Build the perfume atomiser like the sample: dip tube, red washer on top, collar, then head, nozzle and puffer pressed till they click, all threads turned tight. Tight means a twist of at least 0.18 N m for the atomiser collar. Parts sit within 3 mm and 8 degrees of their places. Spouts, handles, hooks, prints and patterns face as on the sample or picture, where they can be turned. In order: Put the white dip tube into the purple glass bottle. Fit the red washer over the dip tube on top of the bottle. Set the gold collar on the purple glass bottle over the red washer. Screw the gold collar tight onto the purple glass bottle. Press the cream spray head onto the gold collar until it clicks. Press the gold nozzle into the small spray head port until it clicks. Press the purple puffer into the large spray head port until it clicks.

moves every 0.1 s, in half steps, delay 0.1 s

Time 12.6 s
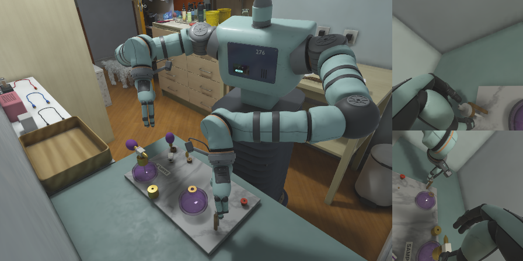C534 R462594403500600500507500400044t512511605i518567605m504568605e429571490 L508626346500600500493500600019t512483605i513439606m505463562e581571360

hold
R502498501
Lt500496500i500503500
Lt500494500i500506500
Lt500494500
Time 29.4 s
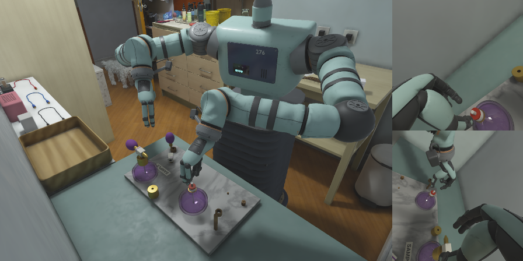C534 R462594403500600500507500400044t512511605i518567605m504568605e429571490 L492615362497600499559502581015t513480604i513442605m506464562e580574361

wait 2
Lt500505501i500491501m499499504
Lt500522501i500474498m498490520
Lt499538494i501460491m497460533
Lt499540487i505460485m498434524
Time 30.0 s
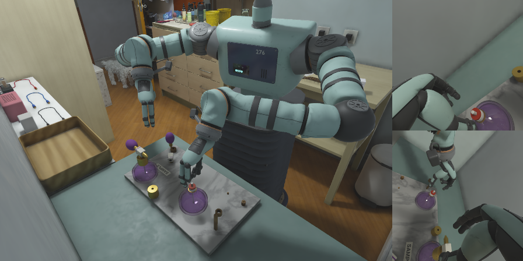C534 R462594403500600500507500400044t512511605i518567605m504568605e429571490 L492615362497600499559502581038t513493606i513425605m505460576e580574361

Lt500531484i505472486m500436506
Lt500516489m501461494
Lt501507494m501485494
Lt501503497
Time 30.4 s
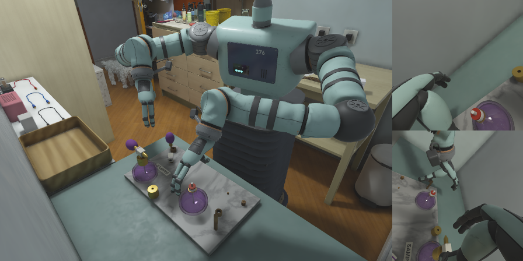C534 R462594403500600500507500400044t512511605i518567605m504568605e429571490 L492615362497600499559502581081t512529592i517391591m503394593e580574361

R502498501500502500500 L504498502502498501500t500499501i500503502m500502502
R502504496500508500500 L505498502502496505500t500492506i500509507m500509507
R503512488500514500500 L508498502501492512500t500489508i500512509m500512509
R503522479500522500500 L514502504504486520500t500490507i500511508m500512508
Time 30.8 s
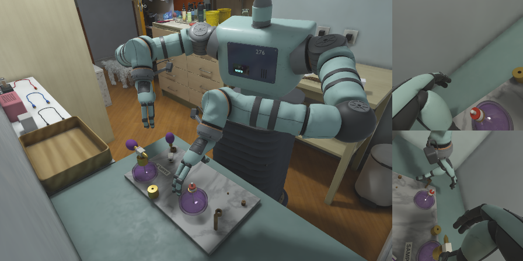C534 R462595402500600500503500400044t512511605i518567605m504568605e429571490 L492615362494600500557503582081t513526593i518395594m503395596e581574361

R500532471502530501500 L517504506506480525500i500510507m500507505e528516497
R499536469501534503500 L520504505505478527500t500496502i500505503m500504503
R499536469499534502500 L520506505505478527500t500496502i500504502m500503502
R501536470497534501500 L520506505506478529500t500496502i500504501m500502500
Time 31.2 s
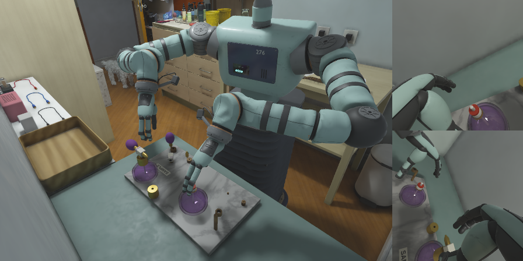C534 R462602397500600501484501401044t512511605i518567605m504568605e431574484 L495616363478598502545509589081t513518599i518405601m504404602e587578360

R501538470499536502500 L517506506506478529500t500492503i500512504m500507502
R501538470500534500500 L517506506505478527500t500503498i500500501m500501500
R499536469500534500500 L519506507505478527500t500497500i500501500m500501500
R499536469499534502500 L519508507507478527500t500502500i500495498m500497500
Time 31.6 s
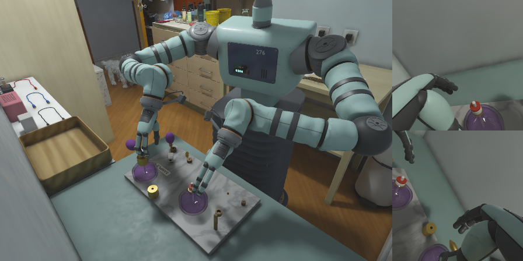C534 R461612389500600501456501410044t512511605i518567605m504568605e435578475 L498618364455589500525512596081t513514601i518411604m504409603e594585361

R501536470499534502500 L517508506507478527500
R501538470499536502500 L517506506505478528500e521550521
R498536471499534502500 L516506507505478528500e522564530
R498536471500534500500 L516508507505478527500e520570538
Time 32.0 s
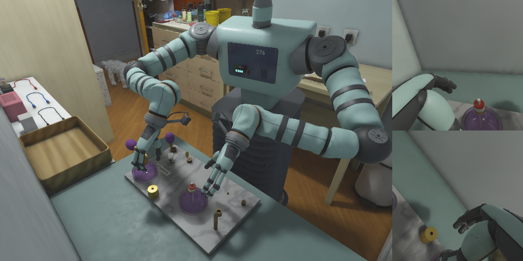C534 R461621381500600501433500426044t512511605i518567605m504568605e440582466 L501620365438578495506511599081t513514602i518408602m504406603e599594364

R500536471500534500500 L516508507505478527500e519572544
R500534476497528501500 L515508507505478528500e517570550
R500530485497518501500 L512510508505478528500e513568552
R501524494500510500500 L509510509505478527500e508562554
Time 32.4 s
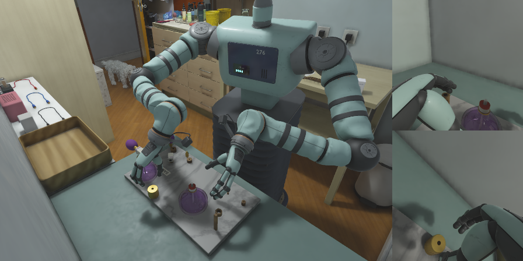C534 R461629375500600501418500442044t512511605i518567605m504568605e448585458 L504621365424564487488506599081t513515601i518408602m504406603e604609374

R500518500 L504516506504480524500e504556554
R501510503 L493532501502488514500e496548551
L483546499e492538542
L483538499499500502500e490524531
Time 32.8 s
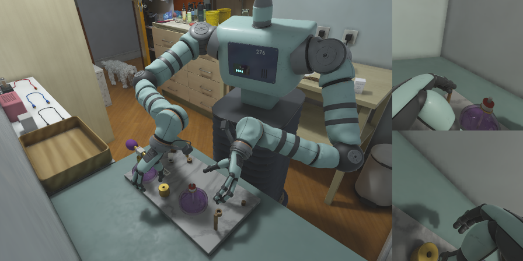C534 R461633375500600501417501445044t512511605i518567605m504568605e450587456 L504627365418553480476500597081t513515601i518408602m504406603e605622386

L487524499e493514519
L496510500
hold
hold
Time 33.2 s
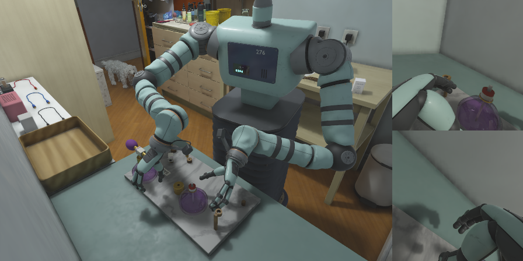C534 R461633375500600501417501445044t512511605i518567605m504568605e450588456 L501632365418553480476500597081t513515601i518408602m504406603e604626391

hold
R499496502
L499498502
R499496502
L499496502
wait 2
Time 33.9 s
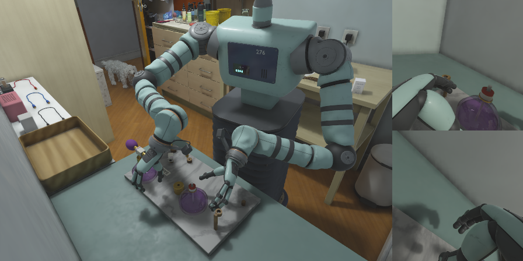C534 R460633375500600501417501445044t512511605i518567605m504568605e450587456 L501632365418553480476500597081t513515601i518408602m504406603e603626391

R501486503
R503476503
R507466503500496500500
R514462504500488500500
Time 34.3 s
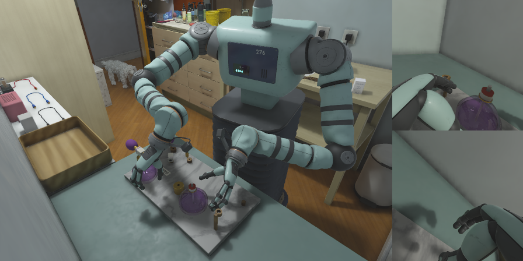C534 R460631375500600501417500445044t512511605i518567605m504568605e449587456 L501632365418553480476500597081t513515601i518408602m504406603e603626391

R524476505500478500500
R531494505500470500500
R532502506500464500500
R534504507498462499500
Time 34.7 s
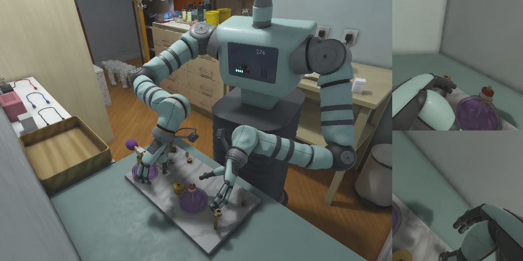C534 R466626375500600501429500430044t512511605i518567605m504568605e448585458 L501632365418553480476500597081t513515601i518408602m504406603e603626391

R536504508498464499500
R536504508500464500500
R536504508500464500500
R536504508500464500500
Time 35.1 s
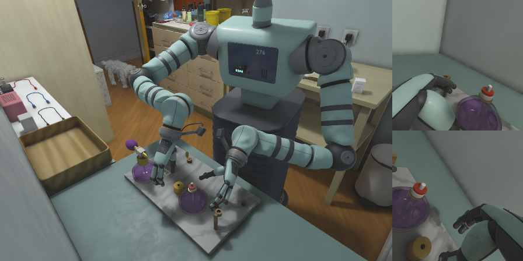C534 R474628376499600500451500413044t512511605i518567605m504568605e446587461 L501632365418553480476500597081t513515601i518408602m504406603e603626391

R532508506500468500500
R526512505499474497500
R516516503499484497500
R505516502
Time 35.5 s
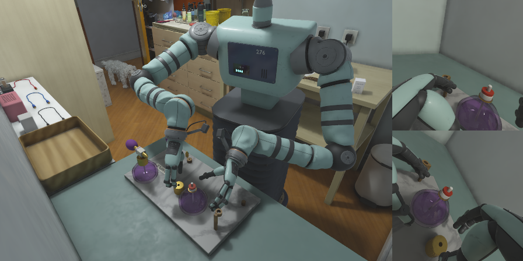C534 R480631377500600500471500404044t512511605i518567605m504568605e445589462 L501632365418553480476500597081t513515601i518408602m504406603e603626391

R503510503
hold
hold
hold
R502506501
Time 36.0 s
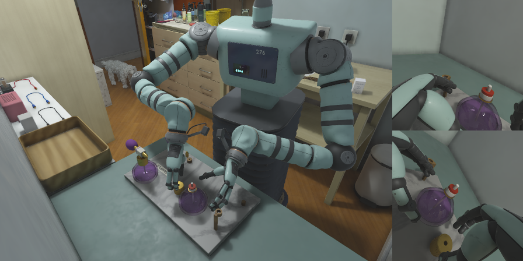C534 R480633377500600500472500404044t512511605i518567605m504568605e446590463 L501632365418553480476500597081t513515601i518408602m504406603e603626391

R502514501502500501500
R500520500
R500524500
R501522503
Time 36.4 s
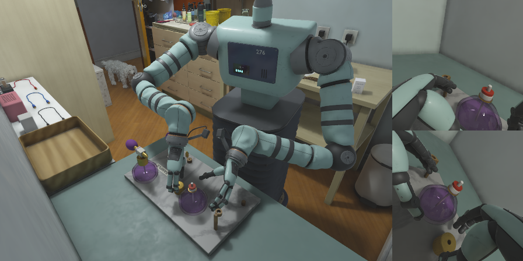C534 R480636377500600501472501404044t512511605i518567605m504568605e447592463 L501632365418553480476500597081t513515601i518408602m504406603e603626391

R501516503
hold
hold
hold
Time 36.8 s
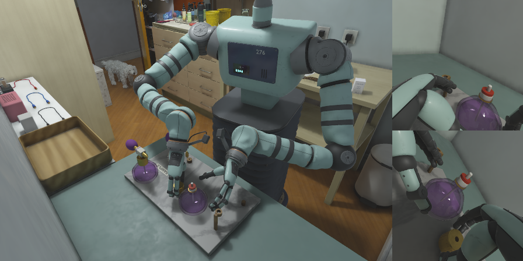C534 R480640377500600501472501404044t512511605i518567605m504568605e448594463 L501632365418553480476500597081t513515601i518408602m504406603e603626391

Rt500505500i500495500m500495500
hold
Rt500505500i500495500
Rt500504500i500494500m500496500
Rt500504500i500494500m500496500
